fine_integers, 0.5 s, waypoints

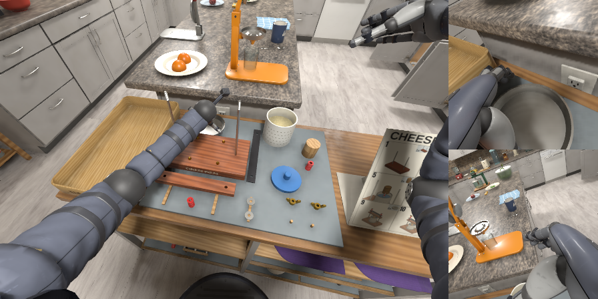R 587 -272 439, 44 69 -58, 85 -53 0, 96, tips 15 -12 123, 21 106 124, 4 106 125, -13 107 122, -28 104 102. L 730 92 34, 27 -27 -93, -71 -71 0, 96, tips 15 36 106, 21 -130 107, 4 -130 108, -13 -131 105, -31 -124 85. Base. Head 2 51. Camera 127 3 598, 63 2 -77, 4 -100 0
58684,-27192,43925,-21484,-11845,-11160,9600,1495,-1206,12306,2111,10567,12423,395,10634,12532,-1254,10670,12162,-2814,10437,10222,73030,9220,3402,27221,-11289,5319,9600,1496,3587,10617,2105,-12992,10694,386,-13041,10793,-1269,-13091,10463,-3055,-12385,8492,0,0,0,377,8839

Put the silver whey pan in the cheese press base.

58676,-27189,43929,-21482,-11846,-11160,9600,1492,-1200,12307,2112,10562,12425,393,10631,12533,-1256,10666,12164,-2815,10434,10224,73240,8932,2478,27227,-11288,5323,9600,1489,3584,10614,2099,-12990,10732,391,-13057,10786,-1265,-13107,10453,-3087,-12491,8344,2,0,-3,393,8832
